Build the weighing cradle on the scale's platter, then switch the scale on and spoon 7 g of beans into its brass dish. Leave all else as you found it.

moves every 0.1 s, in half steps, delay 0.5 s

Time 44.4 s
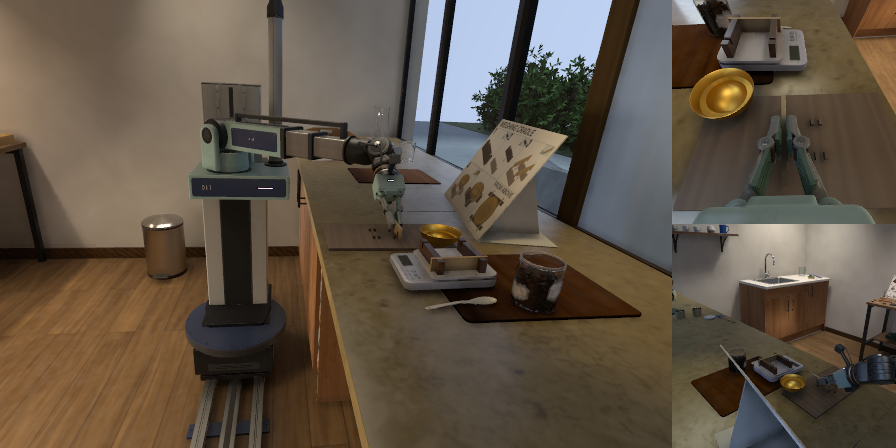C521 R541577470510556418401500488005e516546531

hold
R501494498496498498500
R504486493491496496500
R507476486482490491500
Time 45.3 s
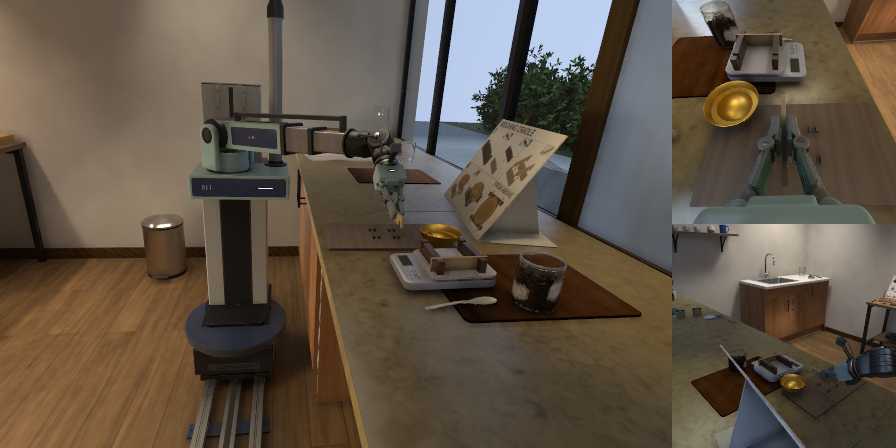C521 R542572469512553416401501486005e515543531

R519484462465464489500
R519484462467462490500
R520488461470458492500
R521488461474456494500
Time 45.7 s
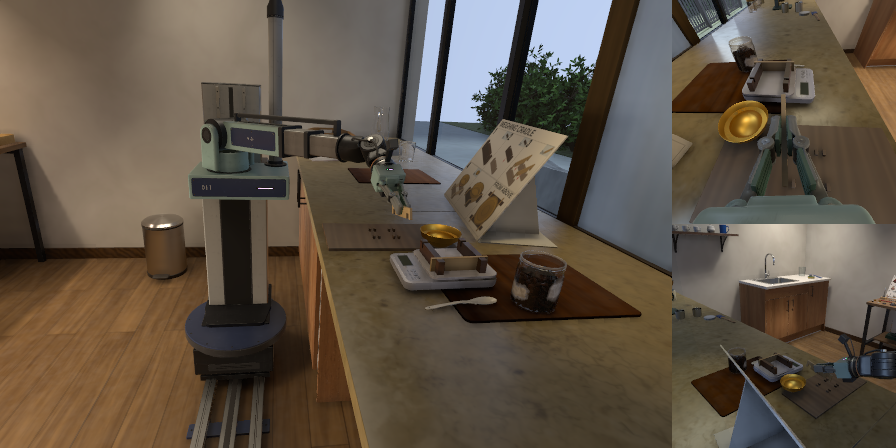C521 R545566463529532410404506471005e509548530

R520490461477454497500
R520490461480454499500
R521492461483452503500
R520494463487450505500
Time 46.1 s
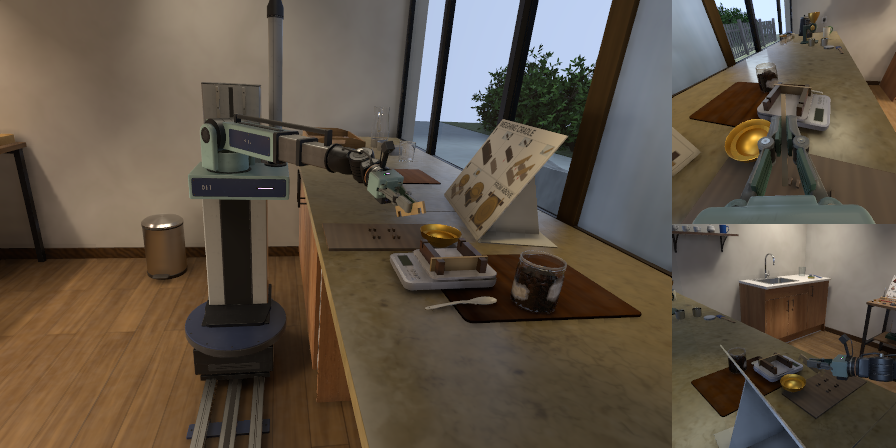C521 R547564457547516413412504453005e502555524

R520498463491450509500
R519498462494450513500
R518498464496452516500
R518500464499452520500
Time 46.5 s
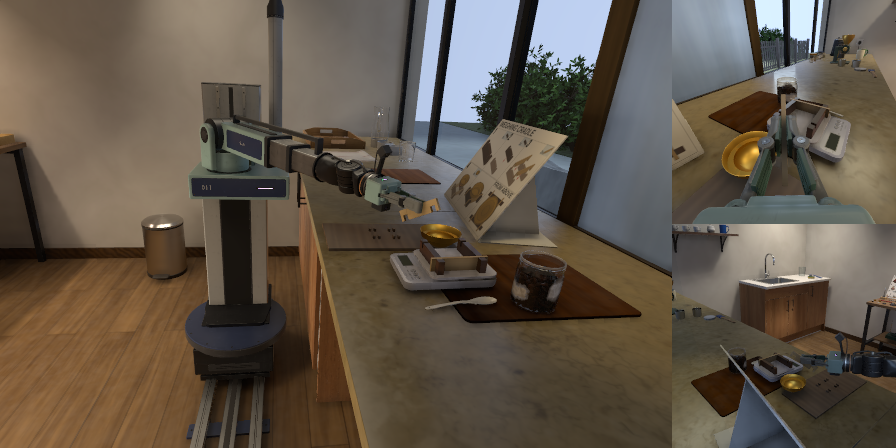C521 R551562451568505426426498432005e496558511

R517502466503454521500
R515502465505454525500
R514502467507456526500
R512502468508458529500
